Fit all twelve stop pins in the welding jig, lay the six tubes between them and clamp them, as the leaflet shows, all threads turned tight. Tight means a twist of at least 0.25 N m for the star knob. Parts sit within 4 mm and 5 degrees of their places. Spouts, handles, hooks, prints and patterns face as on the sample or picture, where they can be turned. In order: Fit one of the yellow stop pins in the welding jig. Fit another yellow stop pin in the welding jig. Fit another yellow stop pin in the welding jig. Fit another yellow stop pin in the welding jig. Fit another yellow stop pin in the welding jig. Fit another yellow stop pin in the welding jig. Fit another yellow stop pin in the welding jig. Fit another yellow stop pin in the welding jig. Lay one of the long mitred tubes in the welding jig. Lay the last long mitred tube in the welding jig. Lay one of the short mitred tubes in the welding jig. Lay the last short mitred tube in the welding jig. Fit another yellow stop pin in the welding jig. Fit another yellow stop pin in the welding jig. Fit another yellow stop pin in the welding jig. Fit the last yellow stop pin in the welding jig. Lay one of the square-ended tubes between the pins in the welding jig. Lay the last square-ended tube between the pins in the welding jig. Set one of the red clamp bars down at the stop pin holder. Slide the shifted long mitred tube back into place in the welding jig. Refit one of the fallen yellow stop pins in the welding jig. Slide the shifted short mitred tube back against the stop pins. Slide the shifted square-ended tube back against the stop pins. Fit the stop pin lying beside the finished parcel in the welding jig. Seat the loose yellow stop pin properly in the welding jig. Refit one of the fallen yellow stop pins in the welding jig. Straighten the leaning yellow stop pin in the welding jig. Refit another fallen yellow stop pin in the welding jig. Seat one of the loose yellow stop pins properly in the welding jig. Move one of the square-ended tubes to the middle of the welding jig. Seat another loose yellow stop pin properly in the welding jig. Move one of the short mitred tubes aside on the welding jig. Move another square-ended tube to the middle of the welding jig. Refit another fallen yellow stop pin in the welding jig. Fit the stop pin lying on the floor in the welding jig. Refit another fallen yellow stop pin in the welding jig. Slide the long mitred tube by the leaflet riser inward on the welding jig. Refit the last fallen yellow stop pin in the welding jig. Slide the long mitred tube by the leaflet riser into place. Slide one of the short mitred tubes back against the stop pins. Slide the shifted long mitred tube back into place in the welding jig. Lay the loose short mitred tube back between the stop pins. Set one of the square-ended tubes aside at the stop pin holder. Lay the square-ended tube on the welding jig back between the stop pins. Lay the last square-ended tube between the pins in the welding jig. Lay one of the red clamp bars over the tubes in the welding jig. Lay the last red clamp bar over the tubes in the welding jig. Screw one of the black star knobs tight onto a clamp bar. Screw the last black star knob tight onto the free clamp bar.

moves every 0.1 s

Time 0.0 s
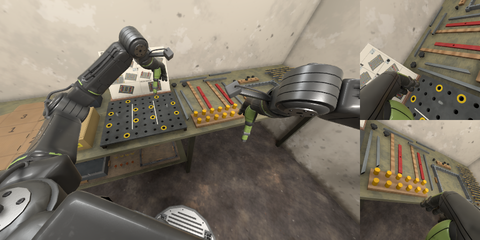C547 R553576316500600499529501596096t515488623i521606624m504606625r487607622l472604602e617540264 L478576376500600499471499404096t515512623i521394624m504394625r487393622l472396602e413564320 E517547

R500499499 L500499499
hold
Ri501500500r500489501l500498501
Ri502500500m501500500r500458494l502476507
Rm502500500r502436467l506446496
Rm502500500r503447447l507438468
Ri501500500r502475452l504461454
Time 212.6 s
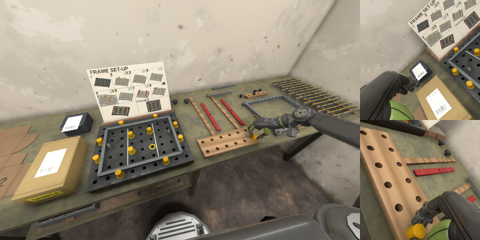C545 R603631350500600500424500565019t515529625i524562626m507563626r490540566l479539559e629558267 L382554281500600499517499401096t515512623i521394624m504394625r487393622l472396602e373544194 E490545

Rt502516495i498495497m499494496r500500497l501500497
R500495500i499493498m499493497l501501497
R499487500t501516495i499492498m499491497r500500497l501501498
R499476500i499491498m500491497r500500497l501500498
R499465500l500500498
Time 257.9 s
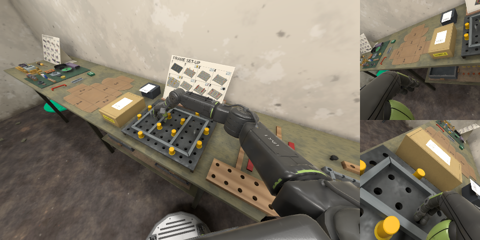C545 R473629380498600501413498549036t515521625i524572625m507572625r490542559l478540553e553574320 L383554281500600499517499401096t515512623i521394624m504394625r487393622l472396602e374544193 E490545

Rm499501500r500499503l501499503
Rt500501500r500497504l500500502
R502497499r500499503l500500502
R502490499r500499503
R502481499
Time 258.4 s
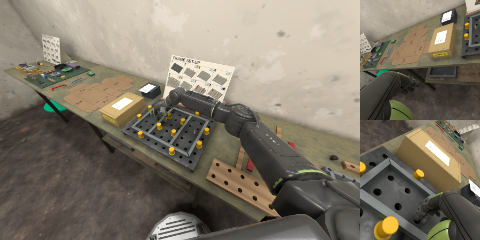C545 R473627380498600501413498549035t515522625i524572625m506572625r490540564l478539558e553573321 L383554281500600499517499401096t515512623i521394624m504394625r487393622l472396602e374544193 E490545

R504468498r500500502l500500502
R509461496r500501501
R524466490r500501501
R539479484l501500501
R550489481500501500500e554495492
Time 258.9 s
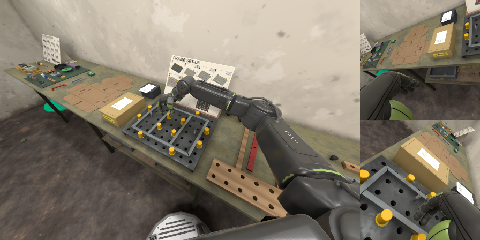C545 R485612375498600502413497549035t515522625i524572625m506572625r490540566l479539560e567567321 L383554281501600499517499401096t515512623i521394624m504394625r487393622l472396602e374544193 E490545

R553497480e554498487
R554500479e552500483
R553500479e550499479
R554499479499500500500
R553500479498500500500
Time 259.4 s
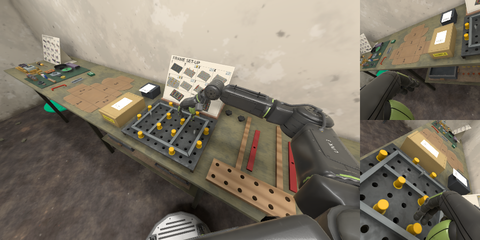C545 R512611365498600502414497550035t515522625i524572625m506572625r490540566l479539560e594566311 L382554281501600499517499401096t515512623i521394624m504394625r487393622l472396602e374544193 E490545

R553500479
R554500479
R554500479499501500500
R553499479
R552499479
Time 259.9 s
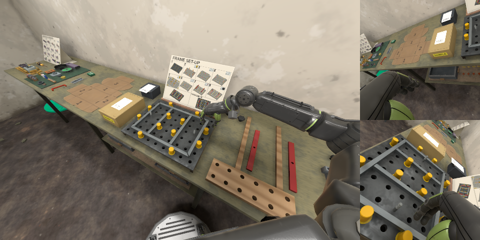C545 R540611354498600501414498551035t515522625i524572625m506572625r490540566l479539560e615564293 L382554281500600499517499401096t515512623i521394624m504394625r487393622l472396602e373544193 E490545

R553499479
R553500479
R553500480
R552500480499500500500
R552499480499501500500
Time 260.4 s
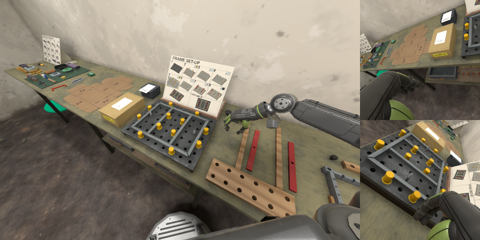C545 R568612343498600500414498551035t515522625i524572625m506572625r490540566l479539560e628558271 L382554281500600499517499401096t515512623i521394624m504394625r487393622l472396602e373544193 E490545

R552499480
R552499480
R553500480
R552500480499500500500e504489472
R551500480e502492475
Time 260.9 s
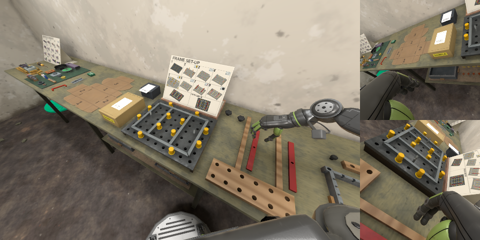C545 R596611332497600500415498552035t515522625i524572625m506572625r490540566l479539560e632549252 L382554281500600499517499401096t515512623i521394624m504394625r487393622l472396602e373544194 E490545

R552500480e501493478
R552500480499500499500e501496481
R551500481e500497485
R550502482
R548507482499501500500
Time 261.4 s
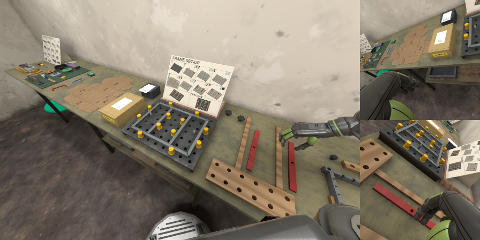C545 R623612321498600499415498552035t515522625i524572625m506572625r490540566l479539560e632547242 L382554281500600499517499401096t515512623i521394624m504394625r487393622l472396602e373544194 E490545

R542515484499501500500
R533525487
R523532492
R514534496
R507529498
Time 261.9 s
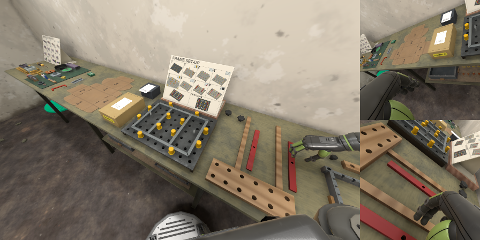C545 R637627316497600498415499553035t515522625i524572625m506572625r490540566l479539560e632549245 L382554281500600499517499401096t515512623i521394624m504394625r487393622l472396602e373544194 E490545

R503521499
R500511500
hold
hold
R499499500
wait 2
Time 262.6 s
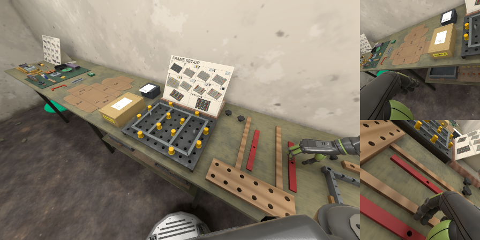C545 R638631315498600498415499553035t515522625i524572625m506572625r490540566l479539560e632550248 L382554281500600499517499401096t515512623i521394624m504394625r487393622l472396602e373544194 E490545

R498499501
hold
R498500501
hold
hold
hold
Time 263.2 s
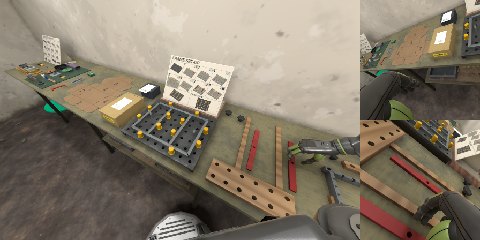C545 R637632316498600498415499553035t515522625i524572625m506572625r490540566l479539560e632550248 L382554281500600499517499401096t515512623i521394624m504394625r487393622l472396602e373544194 E490545

R500503501
R500508501
R499513501
R499515501
R500514501
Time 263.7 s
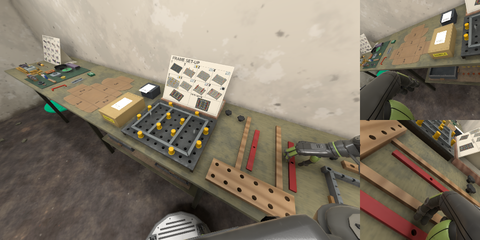C545 R637637316498600498415499553035t515522625i524572625m506572625r490540566l479539560e632551250 L382554281500600499517499401096t515512623i521394624m504394625r487393622l472396602e373544194 E490545

R500511500
R500506500
hold
hold
hold
Rt500506500i500494500m500494500
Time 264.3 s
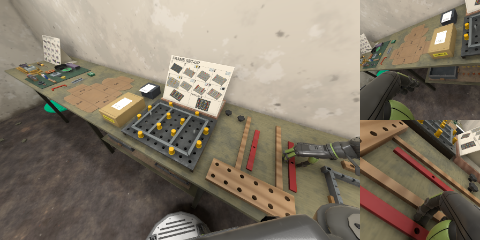C545 R638639316498600498415499553035t515522624i524572625m506572625r490540566l479539560e632552252 L382554281500600499517499401096t515512623i521394624m504394625r487393622l472396602e373544194 E490545

Rt500506499i499496499m500497499
Rt501519495i499491498m500491497r500500498l500500498
Rt503531490i498486496m499487495r500500497l500500497
R499501501500500500500t503532488i498484496m499485495
Rt503527489i498485496r500500497l501500497
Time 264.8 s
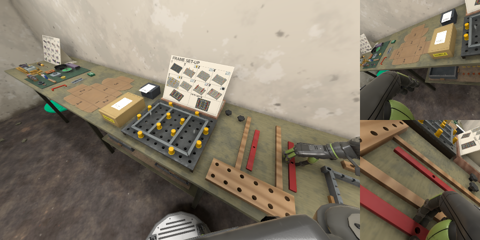C545 R637639316498600498415500553019t515531623i523565625m506566624r490540563l479539557e632552252 L382554281500600499517499401096t515512623i521394624m504394625r487393622l472396602e373544194 E490545

Rt503528488i498485495m500486494r500500497
Rl501500498
R500500501r500500497l500500498
R499493501
R499483501r500500497l500500498
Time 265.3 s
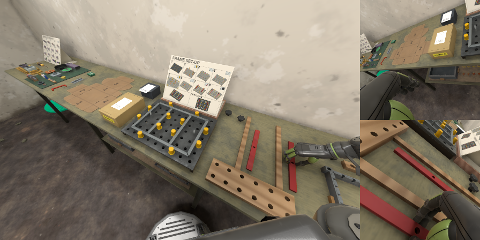C545 R637638316498600498415500553019t515531623i523565625m506565624r491540559l479540554e632552251 L382554281500600499517499401096t515512623i521394624m504394625r487393622l472396602e373544194 E490545

R499467501
R499454500r499501498l500501498
R499449500
R497451501
R487457504r500501499l500501499
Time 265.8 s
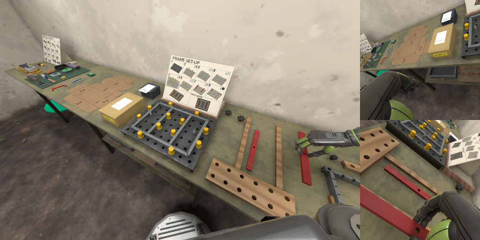C545 R637616316498600498415500553019t515531623i523565625m506565624r490541557l479541552e632547243 L382554281500600499517499401096t515512623i521394624m504394625r487393622l472396602e373544194 E490545

R474464508
R459477513
R450490516500499500500m499486495r500502499
R446497517
R446498517
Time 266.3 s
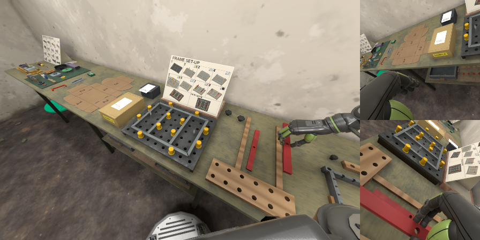C545 R613609323499600498415500552019t515531623i523565625m506566625r490543556l478541551e632546242 L382554281500600499517499401096t515512623i521394624m504394625r487393622l472396602e373544194 E490545

R446498517
R446498516
R446498516
R446498516500499500500
R446497517
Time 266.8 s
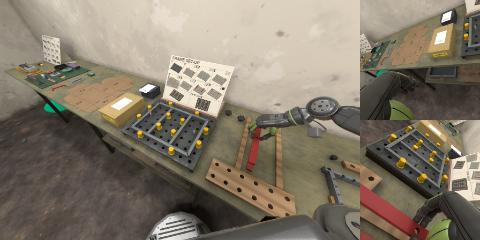C545 R585609332499600498414500551019t515531623i523565625m506566625r490543556l478541551e632549252 L382554281500600499517499401096t515512623i521394624m504394625r487393622l472396602e373544194 E490545

R447497517
R446497516
R447497516501500501500
R447497516e487515539
R446497516e482512543
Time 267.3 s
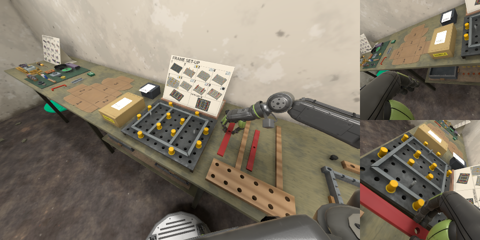C545 R556609341498600498414500551019t515531623i523565625m506566625r490543556l478541551e627558272 L382554281500600499517499401096t515512623i521394624m504394625r487393622l472396602e373544193 E490545

R447497516500499500500
R448498516
R447497516
R449498515
R453505513
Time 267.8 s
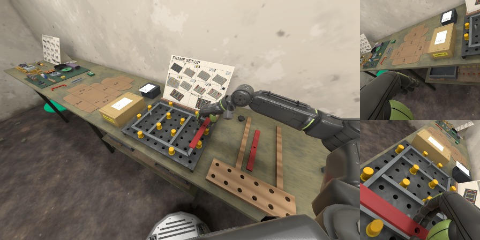C545 R529610350498600497414500550019t515531623i523565625m506566625r490543556l478541551e613564294 L382554281500600499517499401096t515512623i521394624m504394625r487393622l472396602e373544193 E490545

R461512511
R477516506
R492516502
R501509499
hold
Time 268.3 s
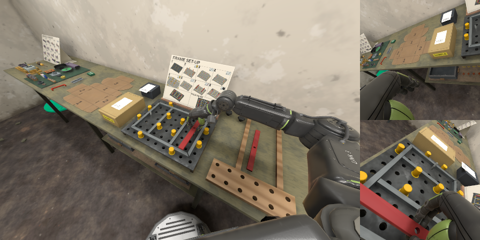C545 R520617353499600497414500550019t515531623i523566625m506566625r490543556l478541551e605569302 L382554281500600499517499401096t515512623i521394624m504394625r487393622l472396602e373544193 E490545

Rt502528489m500485493
hold
hold
hold
hold
